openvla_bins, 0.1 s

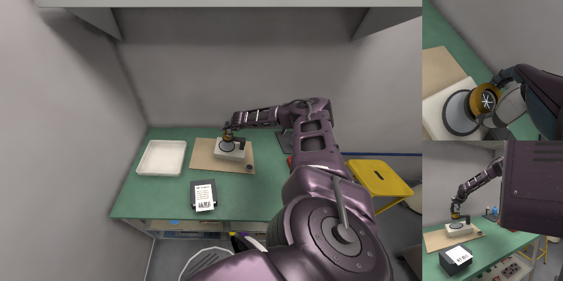R 95 -34 786, 1 68 73, -15 -72 68, 51, tips 13 8 104, 21 71 105, 5 71 105, -8 34 49, -18 34 44. Base. Head -33 47. Camera 713, 0 -68 -73

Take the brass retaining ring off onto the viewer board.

128 128 128 129 121 121 114 128 128 128 128 128 128 128 128 128 128 128 128 128 128 128 128 128 128 128 128
